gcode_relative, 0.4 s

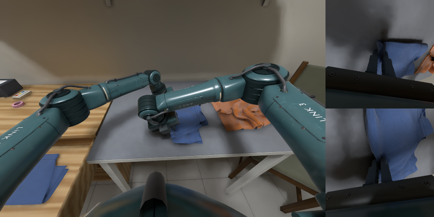R 434 -62 197, 28 -42 -86, -1 -90 44, 7. L 564 -71 195, 1 -43 -90, -1 -90 43, 10. Base. Head -3 41. Camera 113 -4 603, 75 -4 -66, -5 -100 0

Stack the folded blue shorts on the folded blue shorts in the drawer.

T1 G91 G1 X0.4 Y-0.6 Z4.1 A0.1 B-0.2 C0.0 S4.5
T2 G91 G1 X0.6 Y-1.2 Z4.0 A0.0 B0.0 C0.0 S5.4
